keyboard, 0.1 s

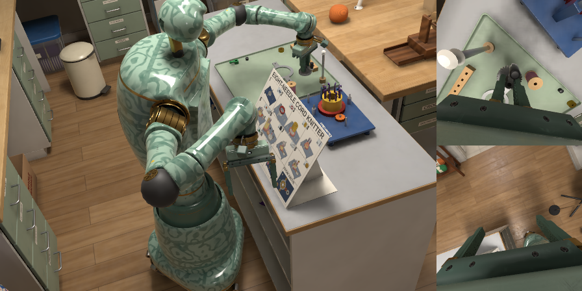R -24 957 860, 4 91 -41, -99 -1 -14, 110. L 228 1140 1670, 1 100 0, -70 1 -71, 17. Base. Camera 1241, -8 68 73, 99 12 0

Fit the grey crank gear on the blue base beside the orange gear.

L> d4 r13 s13 e1 x8
